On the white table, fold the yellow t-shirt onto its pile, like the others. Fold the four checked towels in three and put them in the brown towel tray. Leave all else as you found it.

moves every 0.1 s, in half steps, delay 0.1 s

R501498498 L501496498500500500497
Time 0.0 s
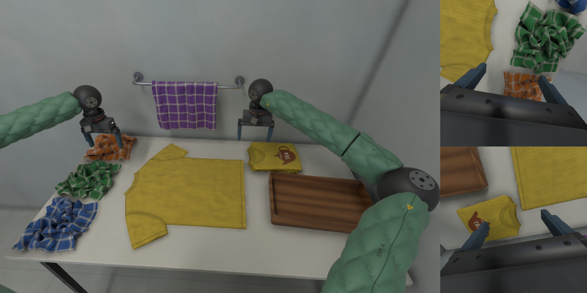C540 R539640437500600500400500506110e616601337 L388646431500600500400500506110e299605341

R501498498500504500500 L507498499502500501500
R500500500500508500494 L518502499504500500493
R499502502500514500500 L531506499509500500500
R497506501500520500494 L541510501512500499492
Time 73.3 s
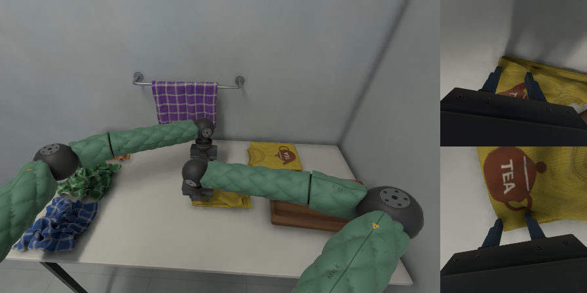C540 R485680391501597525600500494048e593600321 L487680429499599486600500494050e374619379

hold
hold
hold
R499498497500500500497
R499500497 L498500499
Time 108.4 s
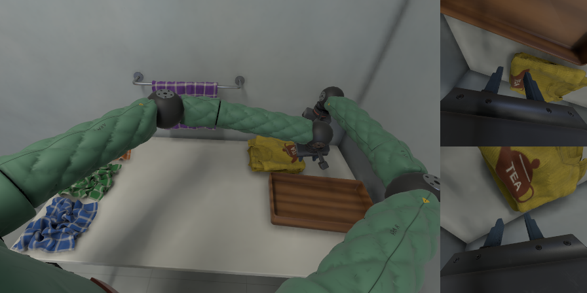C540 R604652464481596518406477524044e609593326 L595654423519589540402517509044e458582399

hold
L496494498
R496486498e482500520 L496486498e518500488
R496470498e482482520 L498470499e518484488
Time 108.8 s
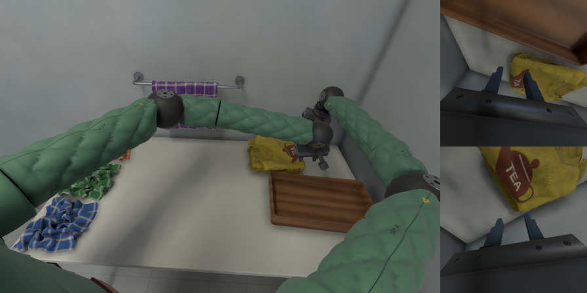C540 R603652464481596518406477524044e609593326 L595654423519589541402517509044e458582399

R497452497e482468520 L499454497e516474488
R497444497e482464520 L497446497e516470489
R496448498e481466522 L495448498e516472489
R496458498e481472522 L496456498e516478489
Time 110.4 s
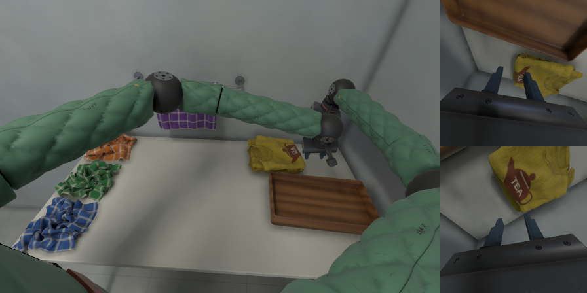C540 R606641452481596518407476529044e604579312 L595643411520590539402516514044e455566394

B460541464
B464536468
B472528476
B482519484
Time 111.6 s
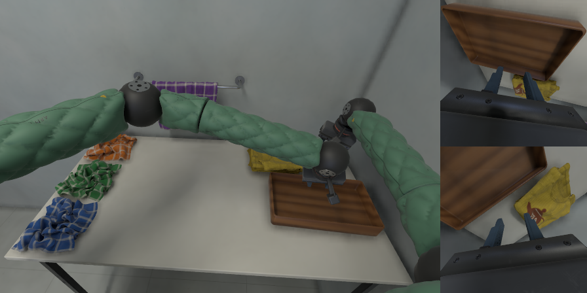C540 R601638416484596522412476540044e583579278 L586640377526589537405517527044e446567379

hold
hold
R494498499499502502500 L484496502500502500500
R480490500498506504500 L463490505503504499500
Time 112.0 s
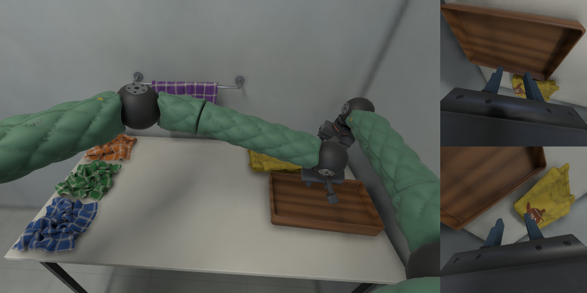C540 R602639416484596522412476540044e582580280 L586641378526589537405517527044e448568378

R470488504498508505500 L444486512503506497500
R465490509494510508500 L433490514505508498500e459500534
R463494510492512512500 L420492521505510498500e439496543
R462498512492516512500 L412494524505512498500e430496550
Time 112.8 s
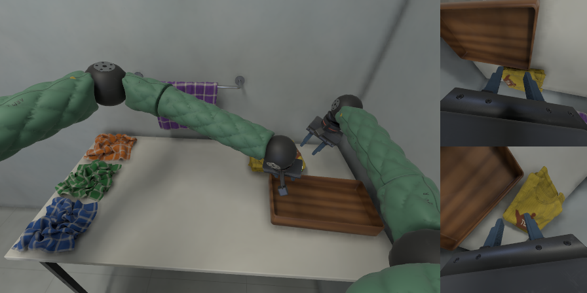C540 R589638421473595518425468557044e579581285 L558639386534585539411517541044e420562398

R454496515492516514500 L406494528506514496500e419494534
R455494517493516515497 L407494531507514499497e414494532
R455494517493518515500 L407492533507512499500e413498529
R454496515492518514500 L409496532505512498500e410504525
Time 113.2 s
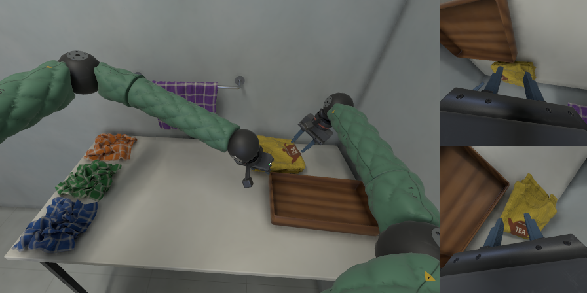C540 R580638425465592517436464568041e577583289 L538638393540582540416517551044e399558408

R454494515492516514500 L411496533506514496500e410502521
R453500516493516516500 L408498534508514497500e407504518
R454496519493518516500 L409494536508512497500e401500515
R453498516492518514500 L409496536508512497500e408502509
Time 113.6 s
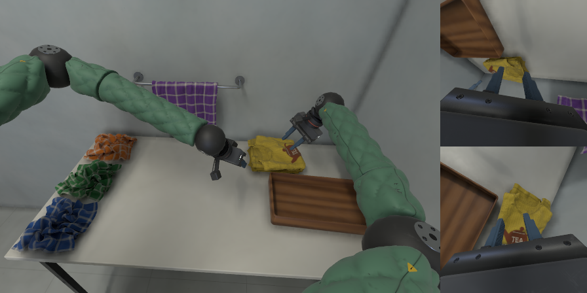C540 R571638429457589516450461577041e574585293 L519638401546579540421516560041e377556413

R451496517492518514500 L407496537508514497500e401504506
R452494518493516515500 L409496536507514499500e403506503
R454496519493516515500 L411498537507514499500e407506498
R454496519493518515500 L410500539508514497500e402506494
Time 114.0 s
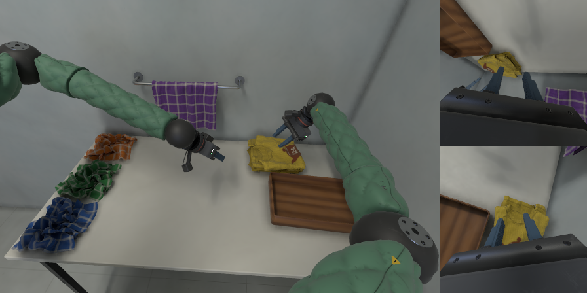C540 R561638433450585517464462585041e571587297 L500637409552576539428514568041e354555415

R455498517493516515500 L411500537506512496500e404502490
R456498515493516515500 L409498536505512498500e404504485
R456498515492516514500 L409496536507512499500e405502482
R458500516492516514500 L409500536508512497500e411502478
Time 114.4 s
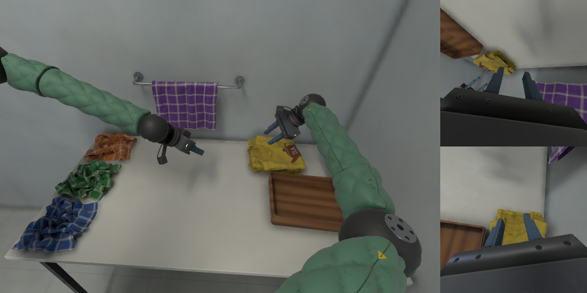C540 R552638437443580520479463591041e569590299 L481637418557573538435511575041e331555413

R460498517494516513500 L412498540506512496500e415498475
R460500515494516513500 L414500540505512498500e420500473
R458500516493516515500 L417500539507512499500e423496472
R455502517493516515500 L416500541508514497500e432494470
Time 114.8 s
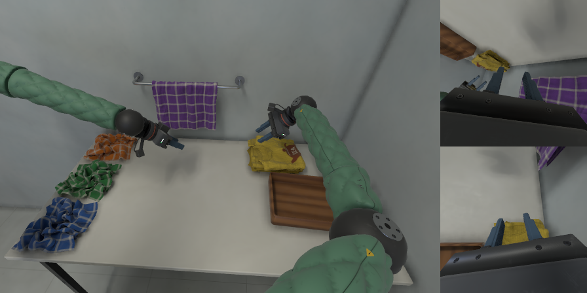C540 R543638441438575523494467594041e567593302 L462638427562570536443509581041e309555407

R454502519493516515500 L416502546508514497500e437490470
R452502520493518516500 L418502551508514497500e445486471
R450498524493518516500 L423500555508514497500e452490474
R447502525490518517500 L428502558508514497500e458504477
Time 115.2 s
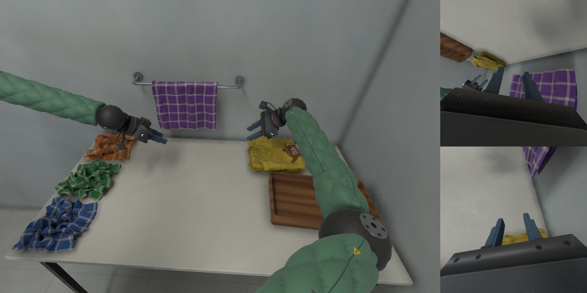C540 R533639446433569527509472596041e564596304 L444639437567566533452505587041e292553399

R443504529490520517500 L438504560508516497500e476510485
R442506531492522518497 L449506565508516497497e495494496
R449500530493518515500 L465502563510514498500e514488508
R458500525494514513500 L480502555509510500500e518504513
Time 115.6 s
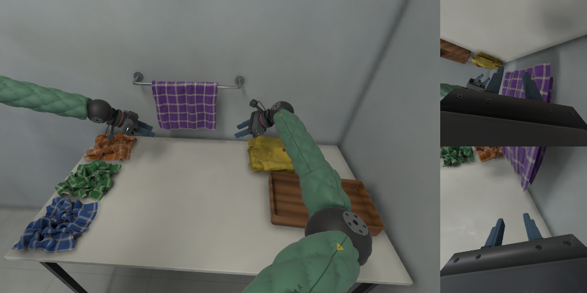C540 R521641453429562532526481595041e559601308 L431640451573563528462502593041e282553393

R462504522495514511500 L485506548507510499500e511540509
R461504524495512511500e458518536 L488508547505510498496e506568507
R461498529495512511500 L489508554505510498500
R464498528496512509500 L491508551505508498500
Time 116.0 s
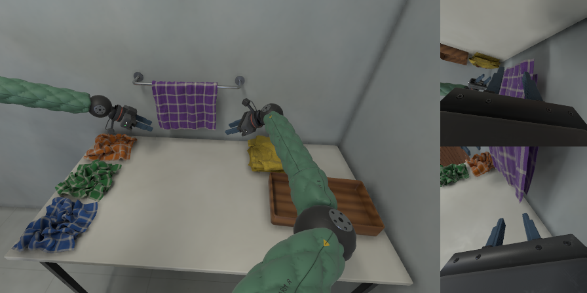C540 R512642460427557537537488592038e554604312 L427642464576560526470498595037e281559393

R470506519497510507500 L496512538505506498500
R482498512498506505500 L502502525505504498500
L503496508503502499500
hold
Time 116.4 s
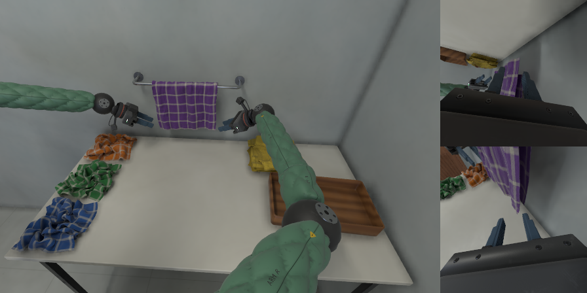C540 R506643465426554540544493590038e550605315 L425645474578558524474495597037e282568394

L500494496
hold
R498498499 L503498497
R495498502 L507502499
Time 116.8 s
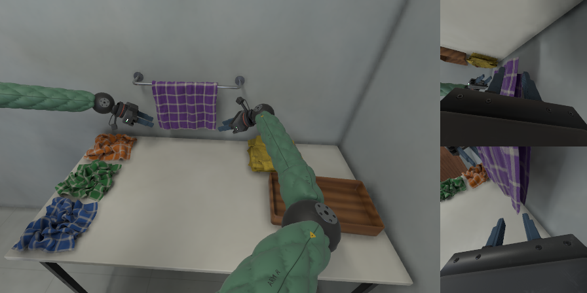C540 R506643465426554540544493590038e550605315 L425644474578558524475495597037e282569394

R489502504 L513506499
R483504508 L517510501
R479506508 L522512501
R479506508 L521512503
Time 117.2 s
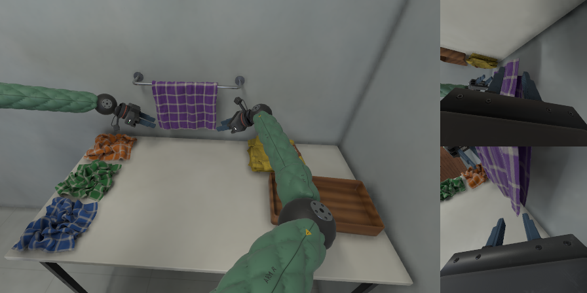C540 R503644467426554540544493590038e548605317 L428646474578558523475495597037e284570395

R479508508 L522510501
R479510508 L522510501
R479510508 L521510503
R479510508 L521510503499500502500e538516519
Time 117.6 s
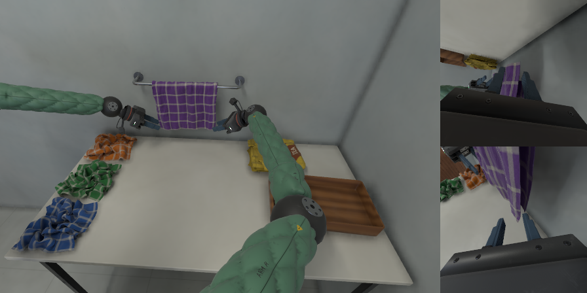C540 R499646469426554540544493590038e544606320 L432650476578558524475495597037e289571398

R477512507 L522510501e538516519
R480512506 L519508502e536514518
R485512504 L516508503e529522513
R487504505 L514500502e526522511
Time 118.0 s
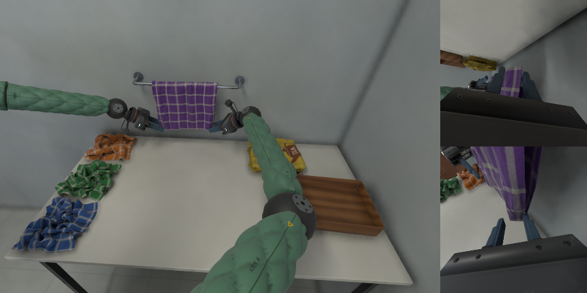C540 R494650472426554540544494590038e541608322 L436653477578559523475495597037e293572400

R491502500 L510502498
hold
hold
hold
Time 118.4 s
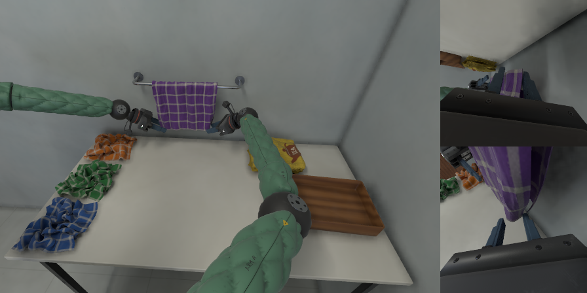C540 R492651473426554540544493590038e539608323 L438654477578559523475495597037e295572401

hold
hold
hold
L502494495
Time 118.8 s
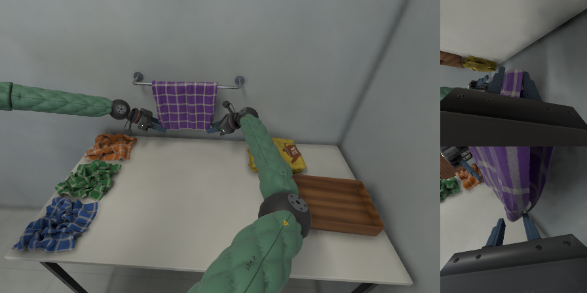C540 R492651473426554540544493590038e539608323 L438654477578559523475495597037e295572401

hold
hold
hold
R503494497
R505494498503500499507
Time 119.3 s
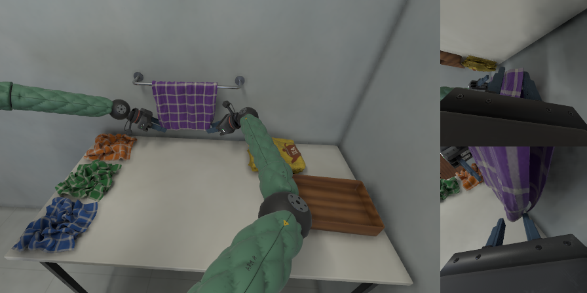C540 R492651473426554540544493590038e539608323 L438654477578559523475495597037e295572401

R506494501
R508494501500502500510
R505494502
R502496501500500500500
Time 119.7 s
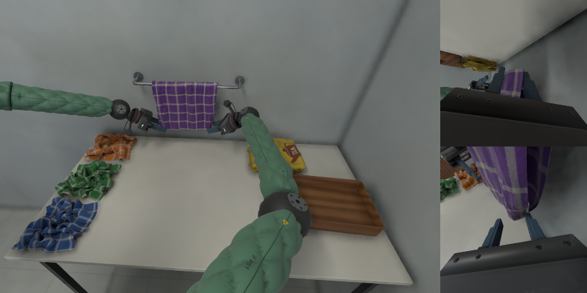C540 R494651474427554541545493589048e539608324 L438654477578559523475495597037e295572401

hold
R499496497
hold
hold
R505492494
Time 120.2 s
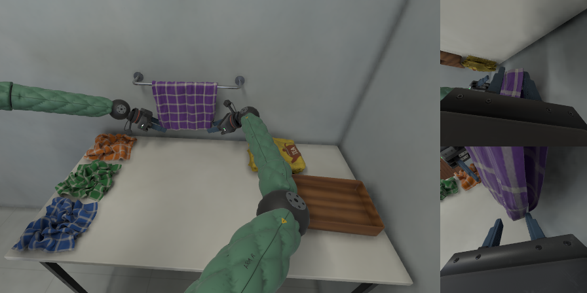C540 R494651474426554541544493589048e538608324 L438654477578559523475495597037e295572401

R511488490
R522484486
R525482483
R528480482
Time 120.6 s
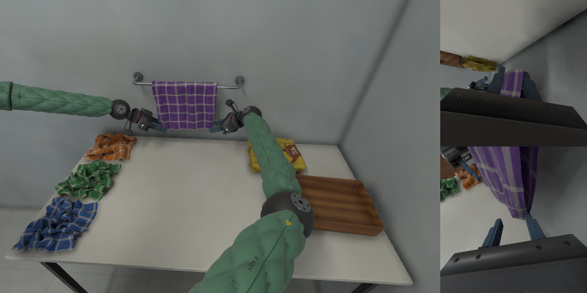C540 R497649472426554541544493589048e540607323 L438654477578559523475495597037e295572401

R525480483
R522484486
R516486489
hold
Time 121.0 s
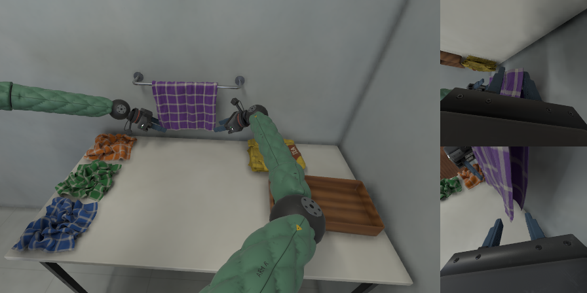C540 R501646470426554541544493589048e544606320 L438654477578559523475495597037e295572401

hold
hold
hold
hold
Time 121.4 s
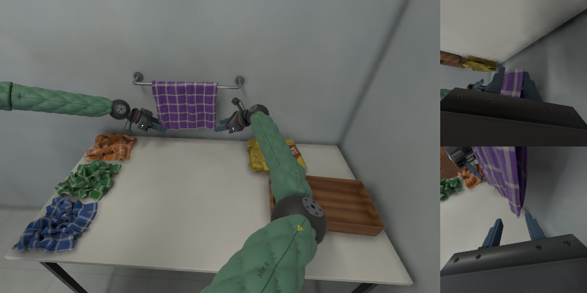C540 R502646469426554541544493589048e545606319 L438654477578559523475495597037e295572401

hold
hold
hold
hold
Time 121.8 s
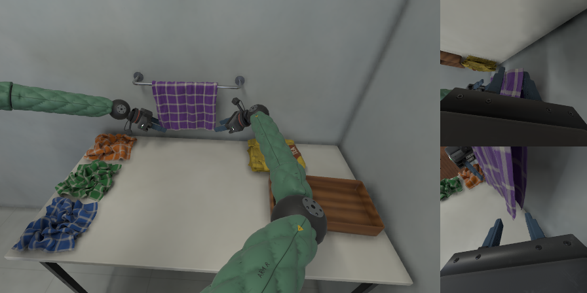C540 R502646469426554541544493589048e545606319 L438654477578559523475495597037e295572401

hold
R496498498
R491502500
R486508502
R482510505
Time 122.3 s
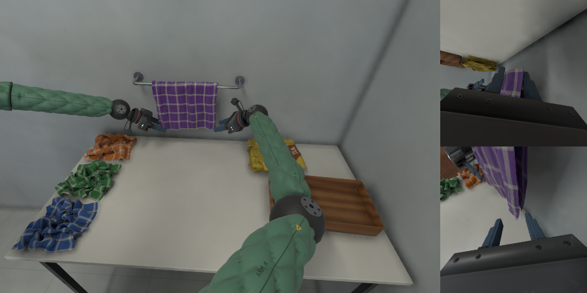C540 R501647470426554541544493589048e544606320 L438654477578559523475495597037e295572401

R479512508
R479512508
R480512506
R482510507
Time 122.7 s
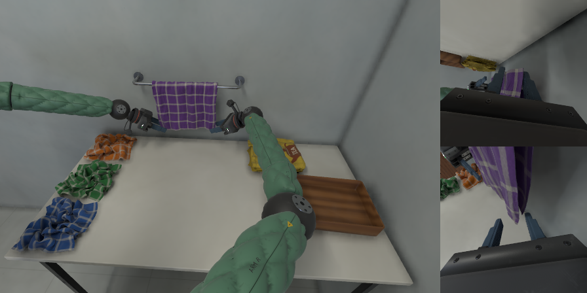C540 R496650472426554541544493589048e541607322 L438654477578559523475495597037e295572401

R484506506500498500500
R490502502
R496500498
hold
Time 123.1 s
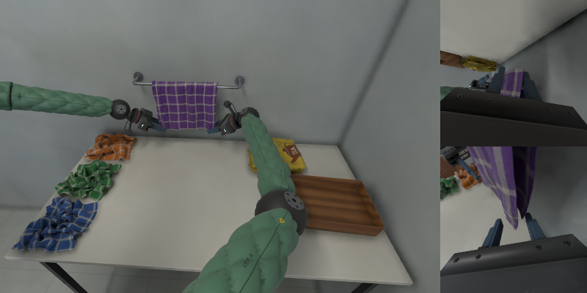C540 R493652474426554540543493590048e537608325 L438654477578559523475495597037e295572401

hold
R499494497
hold
hold
R502498495
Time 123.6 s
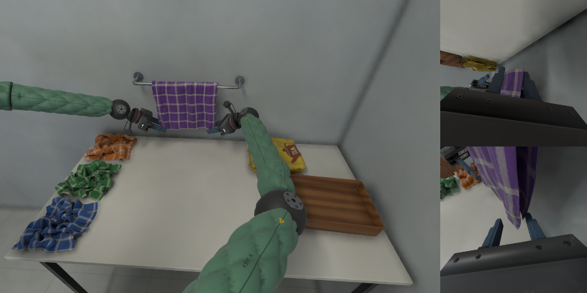C540 R493652474426554540543493590048e537608325 L438654477578559523475495597037e295572401

R503502493500502500500
R506504492
R506506492
R506504492
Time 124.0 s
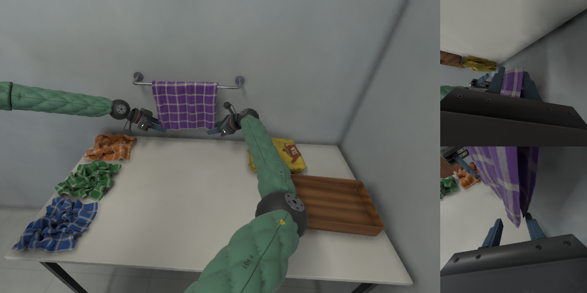C540 R494653474426554540544493590048e537609324 L438654477578559523475495597037e295572401

R503504493
hold
hold
hold
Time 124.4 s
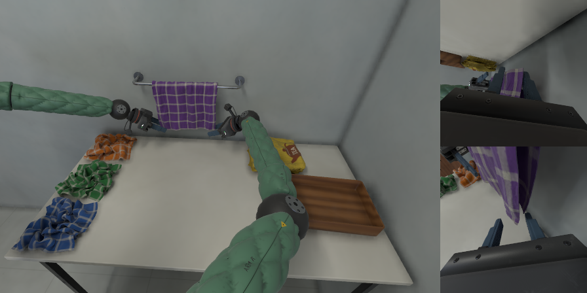C540 R494655473426554540544493589048e538610323 L438654477578559523475495597037e295572401

R502496496500500500483 L502496496500500500487
hold
hold
hold
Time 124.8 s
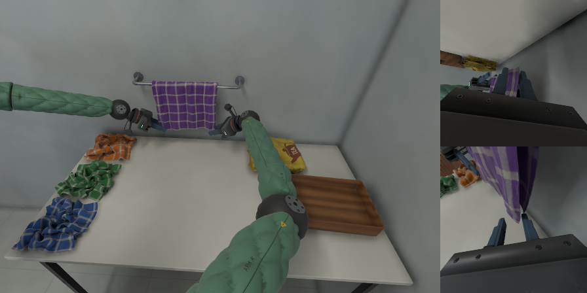C540 R494655473426554540544493590031e538610323 L438654477578559523475495597024e295572401

R500494496500500500485 L502494496502500501488
hold
hold
hold
